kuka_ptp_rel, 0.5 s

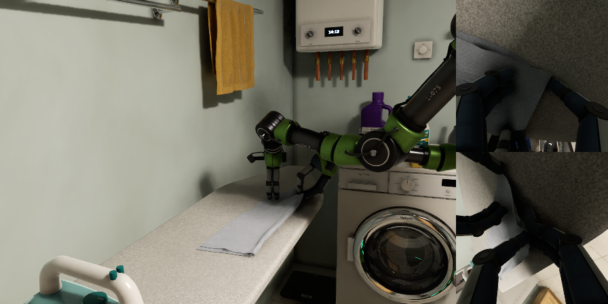R joints -17 -10 108 46 -26 134, 542 -11 907, 51 38 -77, -62 -45 -64, 0, tips 0 -9 144, 12 2 146, -12 4 147. L joints -18 31 70 32 -80 123, 640 -14 899, -1 4 -100, 26 -96 -4, 48, tips 0 33 145, 12 -32 147, -12 -32 147. Torso joints 658. Camera 218 1182 1318, 43 -88 -22, -90 -43 -4

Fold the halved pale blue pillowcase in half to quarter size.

L: PTP_REL {A1 0.15, A2 -0.11, A3 0.21, A4 0.04, A5 -0.16, A6 -0.07}
L: GRIP(48.2)
